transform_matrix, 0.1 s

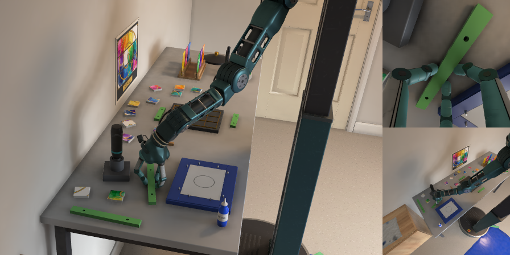R 389 416 15, 0 0 -100, -94 -34 0, 31, tips 0 -25 152, 20 11 151, -20 12 151. Base. Camera 35 1629 916, 17 -86 -48, -97 -23 8
matrix: 0.339 -0.941 -0.003 0.389 -0.941 -0.338 -0.005 0.416 0.003 0.004 -1.000 0.015; gripper: 0.031; thumb: 0.000 -0.025 0.152; index: 0.020 0.011 0.151; middle: -0.020 0.012 0.151
base: 0.000 0.000 0.000

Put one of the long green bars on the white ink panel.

matrix: 0.331 -0.944 0.016 0.385 -0.944 -0.330 0.018 0.417 -0.012 -0.021 -1.000 0.030; gripper: 0.015; thumb: 0.000 -0.018 0.150; index: 0.014 0.008 0.149; middle: -0.014 0.008 0.150
